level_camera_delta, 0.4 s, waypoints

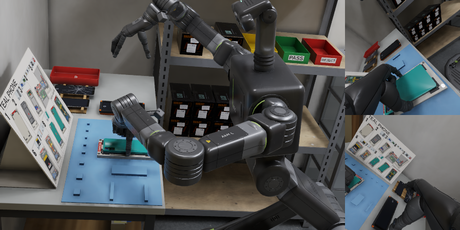R -77 632 1550, 0 100 0, -99 0 -11, 96, tips 15 -12 123, 21 106 124, 4 106 125, -13 107 122, -28 104 102. L -57 859 1321, 2 100 0, 8 0 -100, 48, tips 15 -3 125, 15 -88 126, 6 -45 62, -10 -43 56, -22 -42 51. Base. Camera 886, 5 48 87, 99 -11 0

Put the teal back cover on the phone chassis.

R500500500500500500500 L498500499500500502484t501485500i501513499m500500500r500501500l500500500 B499500500
